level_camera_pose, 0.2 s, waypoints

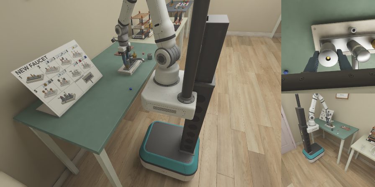R -148 495 988, -1 100 1, 39 0 92, 42. Base. Camera 1457, -5 64 76, 100 8 0
R463624497499600501539500592042 B500500500

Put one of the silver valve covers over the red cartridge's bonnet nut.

R463629497499600501539500592037
